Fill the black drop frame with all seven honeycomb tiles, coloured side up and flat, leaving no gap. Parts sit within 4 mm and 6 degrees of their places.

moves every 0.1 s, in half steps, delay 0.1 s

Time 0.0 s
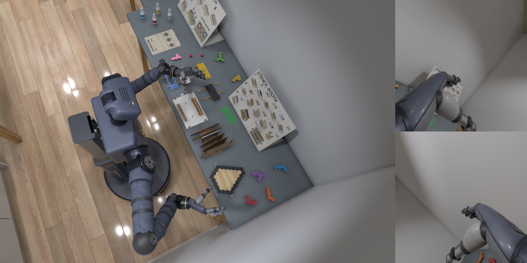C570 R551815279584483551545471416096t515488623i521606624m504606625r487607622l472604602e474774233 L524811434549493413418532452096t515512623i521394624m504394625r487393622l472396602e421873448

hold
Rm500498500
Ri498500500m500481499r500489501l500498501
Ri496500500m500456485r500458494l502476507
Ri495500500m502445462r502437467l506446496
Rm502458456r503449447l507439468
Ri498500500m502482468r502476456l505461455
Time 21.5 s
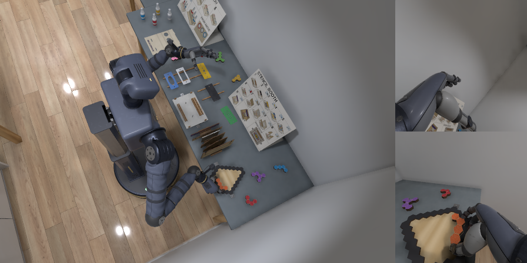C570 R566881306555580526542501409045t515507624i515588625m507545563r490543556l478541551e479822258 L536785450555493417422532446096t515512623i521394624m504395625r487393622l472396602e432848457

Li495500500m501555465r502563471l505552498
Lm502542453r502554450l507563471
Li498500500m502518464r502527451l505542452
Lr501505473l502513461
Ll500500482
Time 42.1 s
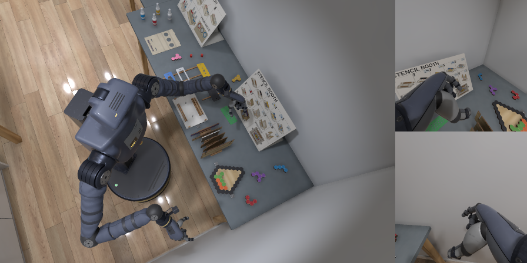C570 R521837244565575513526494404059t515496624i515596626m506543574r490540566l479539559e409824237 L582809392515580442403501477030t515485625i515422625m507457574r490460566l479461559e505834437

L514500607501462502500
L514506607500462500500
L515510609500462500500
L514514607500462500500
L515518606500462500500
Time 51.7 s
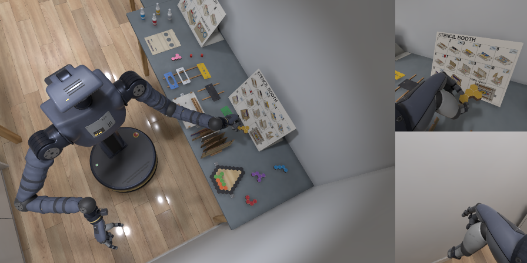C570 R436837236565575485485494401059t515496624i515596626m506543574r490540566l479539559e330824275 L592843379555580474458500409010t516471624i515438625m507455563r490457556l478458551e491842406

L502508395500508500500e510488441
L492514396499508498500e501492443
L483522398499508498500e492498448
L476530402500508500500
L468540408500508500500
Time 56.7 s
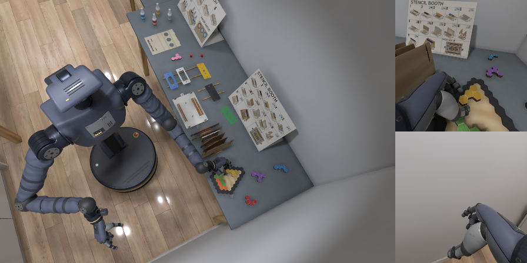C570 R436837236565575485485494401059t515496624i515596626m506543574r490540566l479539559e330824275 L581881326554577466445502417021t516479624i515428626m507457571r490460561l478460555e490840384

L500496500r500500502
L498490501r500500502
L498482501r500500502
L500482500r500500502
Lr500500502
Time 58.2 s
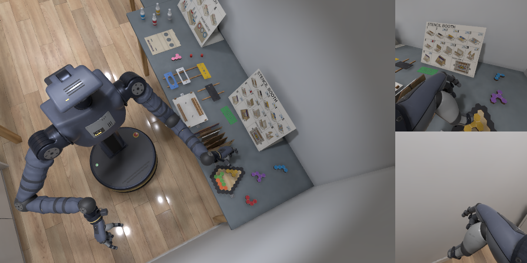C570 R436837236565575485485494401059t515496624i515596626m506543574r490540566l479539559e330824275 L584851339558577474456502410049t516497624i515410626m506456574r490460566l479461559e495838388

L526444591498482501500
L524450595501484502500
L521458601501484502500
L520462602500482500500e518490551
L517466605500482500500
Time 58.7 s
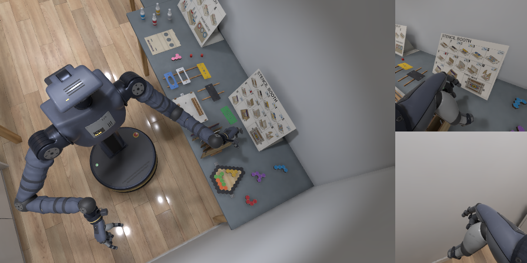C570 R436837236565575485485494401059t515496624i515596626m506543574r490540566l479539559e330824275 L591838365560578483471502404049t516497624i515410626m506456574r490460566l479461559e500835397

L515472606501482502500
L511476607501484502500
L506478608500484500500
L502480609500482500500
L499482609500482500500e497492555
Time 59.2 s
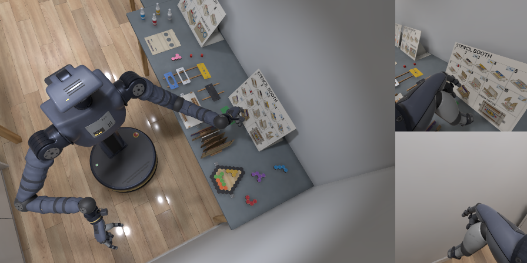C570 R436837236565575485485494401059t515496624i515596626m506543574r490540566l479539559e330824275 L594830394562578492486501401049t516497624i515410626m506456574r490460566l479461559e502833411

L495486610501482502500e494492558
L489488610501482502500e490496553
L484492609500484500500e484500548
L479492608500484500500e481500548
L474494607501482502500e478500545
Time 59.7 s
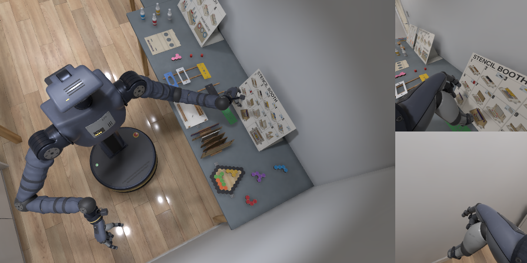C570 R436837236565575485485494401059t515496624i515596626m506543574r490540566l479539559e330824275 L591827424562578502501501400049t516497624i515410626m506456574r490460566l479461559e500832425

L471496607501482502500e476502542
L466498604500482500500e470504539
L460500603498482501500e466504537
L454502600500482503500e464506534
L450502599501482502500e462508533
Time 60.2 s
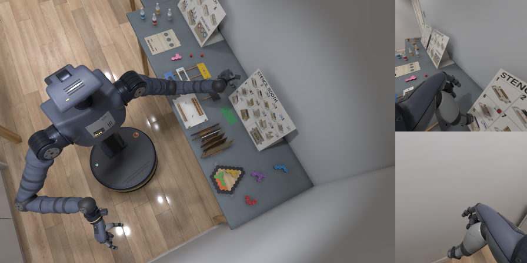C570 R436837236565575485485494401059t515496624i515596626m506543574r490540566l479539559e330824275 L581827453560579511517501401049t516497624i515410626m506456574r490460566l479461559e492833437

L445504595500482500500e458510528
L441506594500482500500e456512525
L435510590501482502500e453512522
L433512587501482502500e453512519
L430512584500484500500e451512516
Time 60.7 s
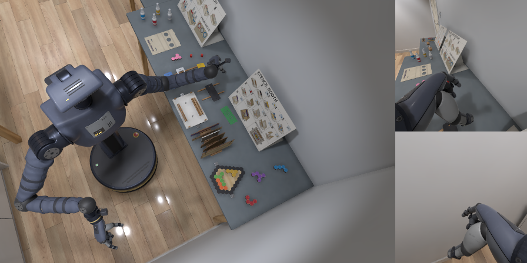C570 R436837236565575485485494401059t515496624i515596626m506543574r490540566l479539559e330824275 L565828478557579520532501405049t516497624i515410626m506456574r490460566l479461559e481836444

L428516581500484500500e449512515
L424518577501482502500e448512510
L421522574501482502500e448512508
L418526571498482501500e446512505
L417528569498482501500e446510502
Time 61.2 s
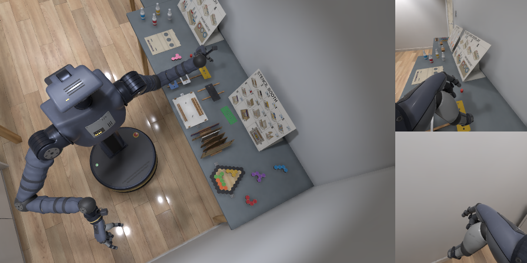C570 R436837236565575485485494401059t515496624i515596626m506543574r490540566l479539559e330824275 L545833499553580528546500411049t516497624i515410626m506456574r490460566l479461559e467839447

L416530565500482500500e445510497
L415536561501482502500e442512494
L415542558501482502500e444512490
L417548556500484500500e447510488
L420556551500484500500e449510484
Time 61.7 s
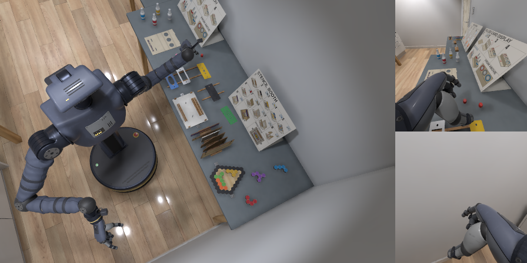C570 R436837236565575485485494401059t515496624i515596626m506543574r490540566l479539559e330824275 L522843516548580536560500420049t516497624i515410626m506456574r490460566l479461559e452842446

L423564545498482501500e455510481
L429574540498482501500e462510477
L437584534500484500500e469510477
L451592526500486500500e481510474
L466592516500486500500e493510477
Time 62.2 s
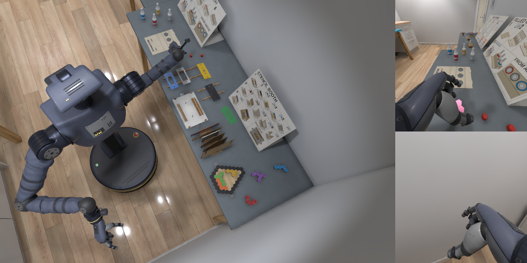C570 R436837236565575485485494401059t515496624i515596626m506543574r490540566l479539559e330824275 L503862528542581542571500430049t515497624i515410626m506456574r490460566l479461559e440845441

L482580507500490500500
L491562502501494502500
L496534501
L500510500500498500500
L500500500
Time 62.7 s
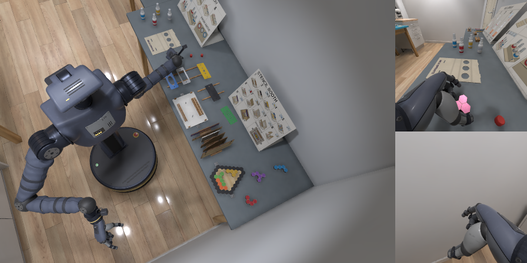C570 R436837236565575485485494401059t515496624i515596626m506543574r490540566l479539559e330824275 L499879529539581545575500434049t515497624i515410626m506456574r490460566l479461559e440847437

hold
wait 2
L503502497t500495500i500504500
L507504496
L507508496t500495500i500504500
L503512497t500496500i500504500
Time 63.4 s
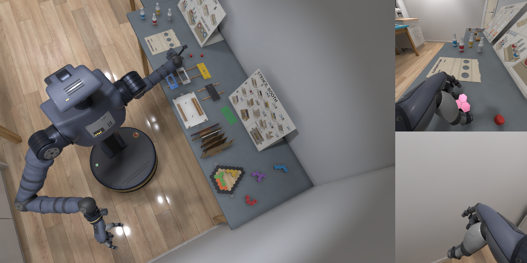C570 R436837236565575485485494401059t515496624i515596626m506543574r490540566l479539559e330824275 L500879529538581545576500435044t516494624i515412626m506456574r490460566l479461559e441847436

L502516499t499496500i499504500
L500516500t500496500i500504500
L500510500t500496500i500504500
L500506500t500496500i500504500
L500504500i500505500
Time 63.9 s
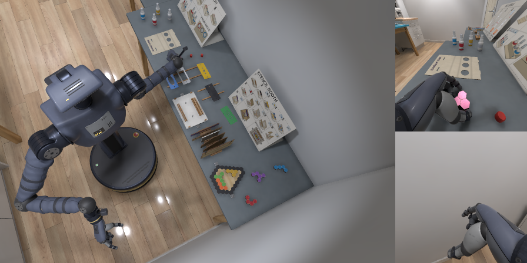C570 R436837236565575485485494401059t515496624i515596626m506543574r490540566l479539559e330824275 L500882529538581545576500435036t515488624i515418626m506456574r490460566l479461559e441847436

Lt500497500i500505500
Lt500496500i500505500
Lt500496500i500506500
Lt500501500i500506500
Lt500497499i500504499
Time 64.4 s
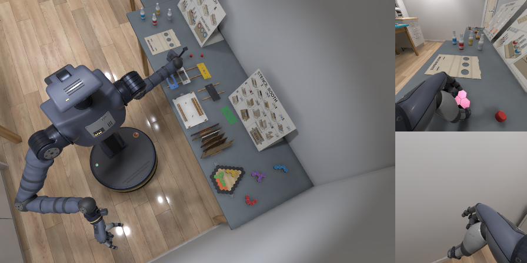C570 R436837236565575485485494401059t515496624i515596626m506543574r490540566l479539559e330824275 L500883529538581545576500435029t515484625i515425626m506456574r490460566l479461559e442847436

Lt501492499i501508498m500500498r500500498l500499498
Lt501486498i501510498m500500497r500500497l501500497
L500496500l501500497
L500490500t501487498i501511498m500500497r500500497l501500497
L502472499m500500497r500500497
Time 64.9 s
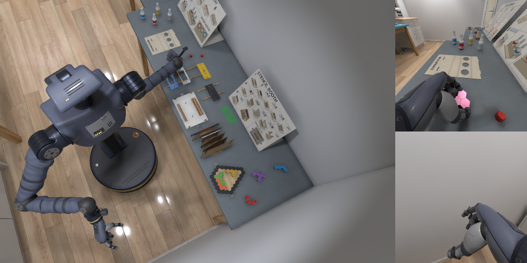C570 R436837236565575485485494401059t515496624i515596626m506543574r490540566l479539559e330824275 L500882529538581545576500435027t515483624i515426625m506456571r490460563l479461556e442847436

L505452496500504500500m500500497l500500498
L518428490500508500500m500500497r500500497l500500498e496492517
L532414482500510500500e503490521
L553414473500514500500m501500497r500499497l500499498e520492520
L568426460498516501500e533496517
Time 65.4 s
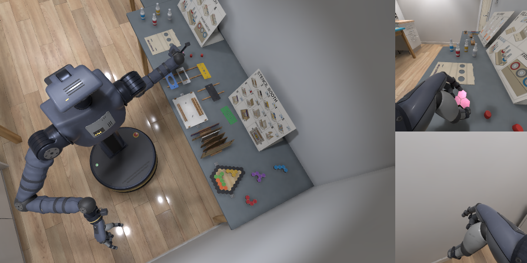C570 R436837236565575485485494401059t515496624i515596626m506543574r490540566l479539559e330824275 L505866526541581543572500430027t515483624i515426625m506456567r490460559l479461553e441846438

L580438452500516500500m500500497e542496514
L583448449500516500500m500499498r500499499l500499499e546496510
L585456445500516500500e551494506
L586462441500516500500e552494502
L587470438500516500500m500499499r499499499l500499499e552494500
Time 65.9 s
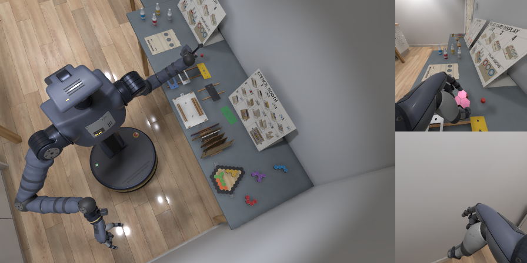C570 R436837236565575485485494401059t515496624i515596626m506543574r490540566l479539559e330824275 L527851512547581536561500421027t515483624i515426625m507455563r490459557l478459552e452845442

L587476435499516498500e553494497
L586480431499516498500e553494494
L583482428500518500500e553494491
L582484426500518500500e550494488
L579488423500518500500e551492485
